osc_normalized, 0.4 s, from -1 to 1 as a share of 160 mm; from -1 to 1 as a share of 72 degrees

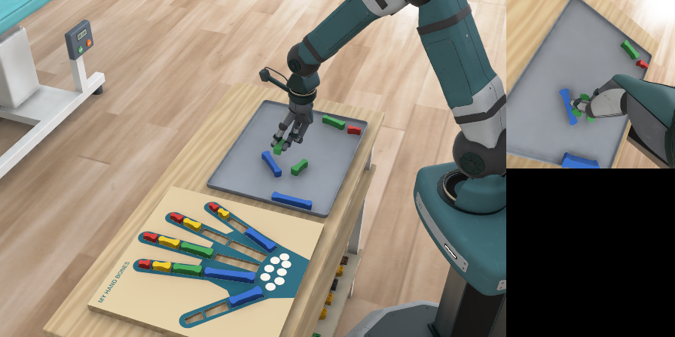R 344 -339 60, 47 38 -80, -62 -50 -60, 0, tips 48 43 120, 20 45 120, 5 41 64. Base. Camera 727 819 1001, -19 -75 -64, -97 25 0

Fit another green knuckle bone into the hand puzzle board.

[0.288, 0.485, 0.004, -0.001, -0.001, 0.400, 1.00, 0.000, 0.000, 0.000, 0.000, 0.000, 0.000, 0.000, 0.000, 0.000, 0.000, 0.000, 0.000]
